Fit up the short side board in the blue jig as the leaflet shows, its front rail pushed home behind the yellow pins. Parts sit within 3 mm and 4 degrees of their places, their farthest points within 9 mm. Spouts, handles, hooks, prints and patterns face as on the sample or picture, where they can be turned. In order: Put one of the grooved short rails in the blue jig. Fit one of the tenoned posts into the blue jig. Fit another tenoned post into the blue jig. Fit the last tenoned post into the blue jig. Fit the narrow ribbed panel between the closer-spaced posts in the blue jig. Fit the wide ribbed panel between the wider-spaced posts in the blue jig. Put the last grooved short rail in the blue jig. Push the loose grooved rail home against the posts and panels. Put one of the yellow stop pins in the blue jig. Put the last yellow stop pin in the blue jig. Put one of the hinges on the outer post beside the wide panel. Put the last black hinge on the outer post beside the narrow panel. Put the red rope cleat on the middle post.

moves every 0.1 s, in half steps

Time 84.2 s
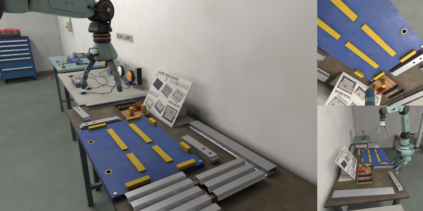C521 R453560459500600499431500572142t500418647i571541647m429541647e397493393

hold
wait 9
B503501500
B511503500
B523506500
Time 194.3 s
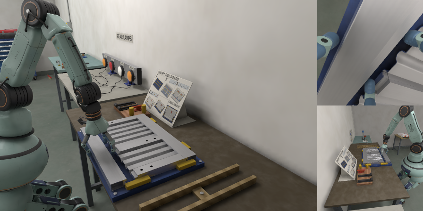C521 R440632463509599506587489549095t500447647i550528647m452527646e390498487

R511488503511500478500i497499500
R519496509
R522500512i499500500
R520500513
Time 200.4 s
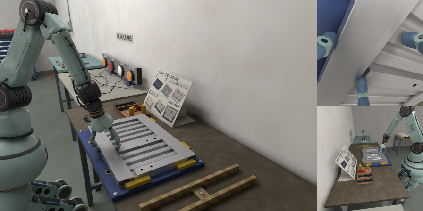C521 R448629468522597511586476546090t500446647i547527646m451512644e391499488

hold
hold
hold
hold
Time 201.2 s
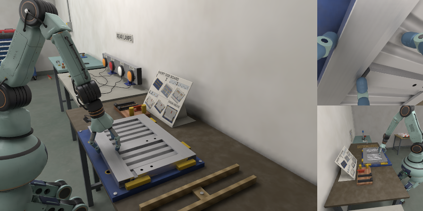C521 R448629468522597511586476546090t500446647i547527646m451512644e391499488

hold
hold
hold
hold
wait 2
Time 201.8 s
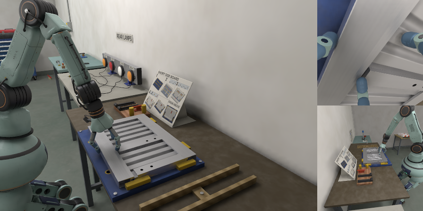C521 R448629468522597511586476546090t500446647i547527646m451512644e391499488

hold
hold
hold
hold
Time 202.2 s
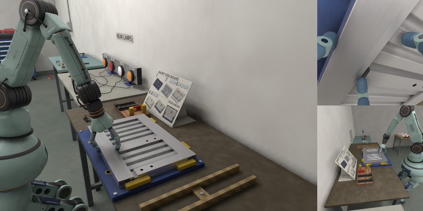C521 R448629468522597511586476546090t500446647i547527646m451512644e391499488

Rt500533493
hold
hold
hold
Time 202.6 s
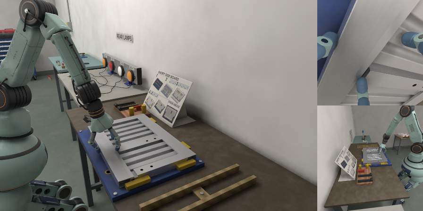C521 R448629468522597511586475546090t500446646i547527646m451512644e391499488

hold
hold
hold
hold
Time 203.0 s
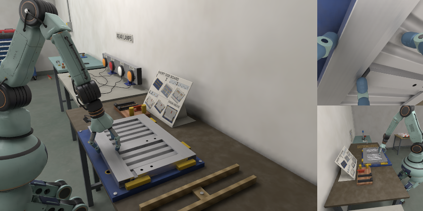C521 R448629468522597511586475546090t500446646i547527646m451513644e391499488

Rt500532494
hold
hold
hold
hold
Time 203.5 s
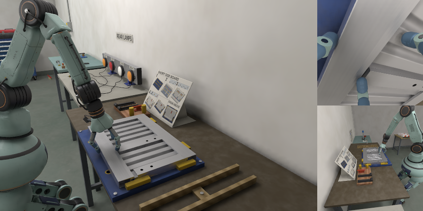C521 R448629468522597511586475546090t500446646i547527646m451512644e391499488

hold
hold
hold
hold
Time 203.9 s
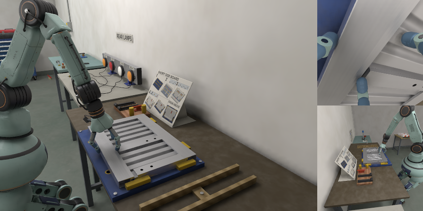C521 R448629468522597511586475546090t500446646i547527646m451512644e391499488

hold
hold
hold
hold
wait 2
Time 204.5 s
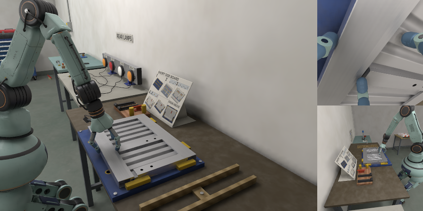C521 R448629468522597511586475546090t500446646i547527646m451512644e391499488

hold
hold
hold
hold
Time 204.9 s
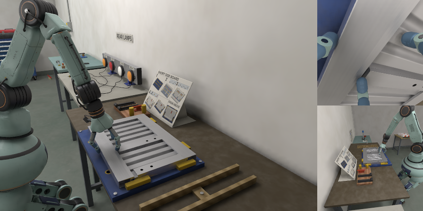C521 R448629468522597511586475546090t500446646i547527646m451512644e391499488

hold
hold
R521496509505496495500
R508490500507494490500
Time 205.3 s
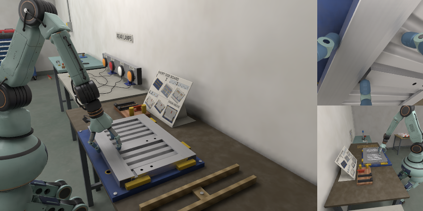C521 R448628468524596512585473546103t500452646i547527646m441547643e390498488

R502488491509494487500t500529495m485546489
R492490477509498489500t500525495m514483507
R503494460506498492500t500521495m523470511
R524500443t500513497m521470510
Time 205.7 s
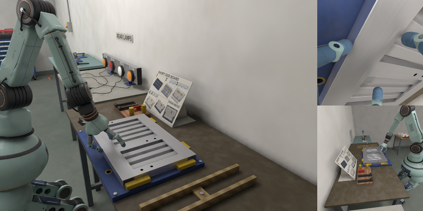C521 R447627463530594517582466546092t500465645i547527646m444548643e389498485

R539502431t500505499
R543502425t500499500m503489501
R540500435t500496500
R531500454t500492501
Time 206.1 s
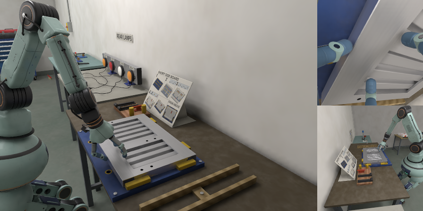C521 R455627447530594518582465546080t500464645i547527646m453528646e394502476

R516500475t500490502
R504500493t500487502
Rt500488501
Rt500491500
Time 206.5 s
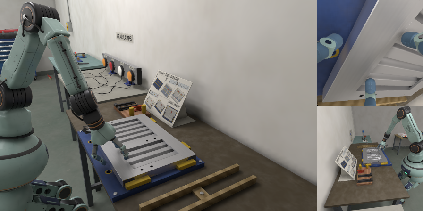C521 R456627445530594517582465546090t500450647i547527646m453527646e396504474

R500500500
hold
hold
hold
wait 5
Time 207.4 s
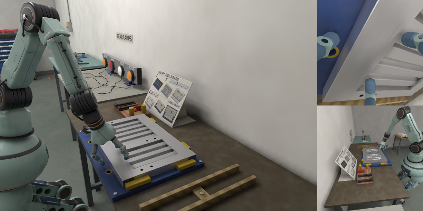C521 R456627445530594517582465546092t500447646i547527646m453527646e396503474

hold
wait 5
R500494500
R502486499
R502470499
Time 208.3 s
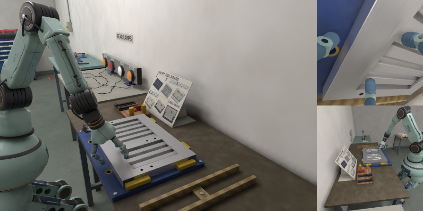C521 R457626445530594517582465546092t500447646i547527646m453527646e395503475

R501456504
R503444524499500502500
R508442550t500506500i495497500m505496500
R515460583497500505500t500512500i489494500m511493500
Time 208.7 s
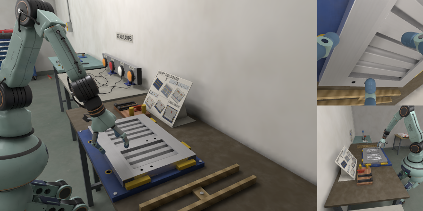C521 R457615450529594517582466546090t500448646i546527646m454527646e389498481

R518484609496500507500t500512500i489494500
R522498621494500510500t500512500i490494500m511494500
R521500619496500509500t500512500i490494500m510494500
R522500621496500507500t500511500i490494500m510494500
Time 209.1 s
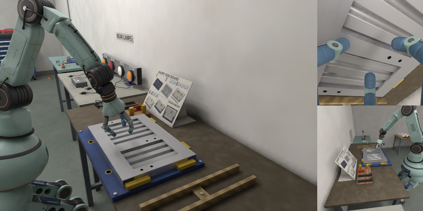C521 R461613471524596513584473547064t500461647i535520647m465520646e386496492

R520498623496500507500t500503499i495497499m504498499
R520498623496500509500t500512496i485491495m515492495
R521500619498500509500t500503499i497498499m503499499
R520500617498500507500t500511497i488493496m512493496
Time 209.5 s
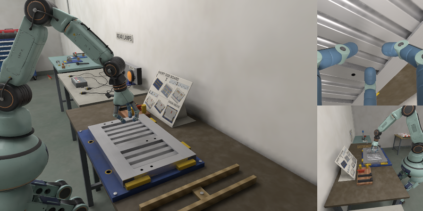C521 R466613498517598509586481548038t500473644i523513644m477514644e387498501

R521498619496500507500t500495502i504502502m496502502
R520498621496502509500t500496502i504503502m496502502
R520500621498502509500i507504503m494503503
R519500619498500507500m497502502
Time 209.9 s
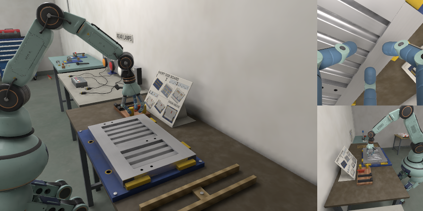C521 R471613527510599505587488548041t500471646i524514646m476514646e393503510

R520500617496500507500
R521500619496500509500
R521500619496500509500
R518500609498500507500
